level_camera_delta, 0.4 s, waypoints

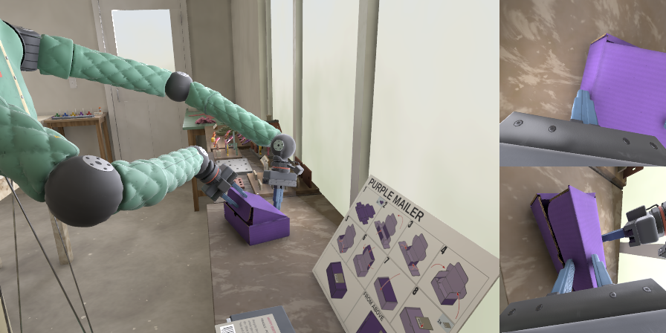R -51 444 1096, 61 74 28, 68 -67 30, 33. L 75 498 1152, -14 94 -30, -88 -25 -39, 0. Base. Camera 560, -1 29 96, 100 4 0

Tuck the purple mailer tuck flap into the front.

R500511499502500494499 L500500499500500500500 B500500500
